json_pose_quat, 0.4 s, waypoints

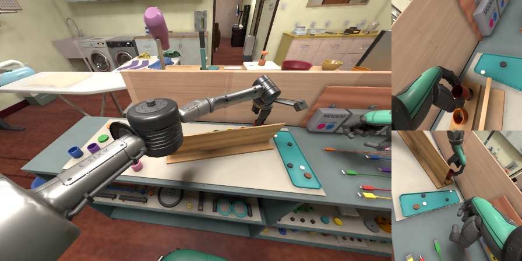R 528 -415 140, 0 0 -100, 72 70 0, 11, tips 17 28 106, 17 66 107, 6 43 74, -10 40 66, -21 39 60. L 651 -157 89, 3 5 -100, -90 43 0, 31, tips 15 -23 124, 24 -69 125, 6 -69 126, -10 -43 56, -22 -42 51. Base. Head 12 34. Camera 159 18 464, 71 17 -68, 20 -98 -3
{"right": {"position": [0.528, -0.415, 0.140], "rotation": [0.002, 0.389, 0.921, 0.000], "gripper": 0.011, "thumb": [0.017, 0.028, 0.106], "index": [0.017, 0.066, 0.107], "middle": [0.006, 0.043, 0.074], "ring": [-0.010, 0.040, 0.066], "little": [-0.021, 0.039, 0.060]}, "left": {"position": [0.651, -0.157, 0.089], "rotation": [0.025, -0.532, 0.846, 0.014], "gripper": 0.031, "thumb": [0.015, -0.023, 0.124], "index": [0.024, -0.069, 0.125], "middle": [0.006, -0.069, 0.126], "ring": [-0.010, -0.043, 0.056], "little": [-0.022, -0.042, 0.051]}, "base": [0.000, 0.000, 0.000], "head": [0.202, 0.586]}

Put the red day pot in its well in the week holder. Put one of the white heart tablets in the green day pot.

{"right": {"middle": [0.006, 0.044, 0.074], "ring": [-0.010, 0.040, 0.065], "little": [-0.021, 0.039, 0.059]}, "left": {"position": [0.647, -0.162, 0.075], "rotation": [0.093, -0.529, 0.842, 0.052], "gripper": 0.017, "thumb": [0.016, -0.035, 0.121], "index": [0.023, -0.062, 0.124], "middle": [0.007, -0.064, 0.124], "ring": [-0.011, -0.043, 0.056], "little": [-0.021, -0.041, 0.052]}}
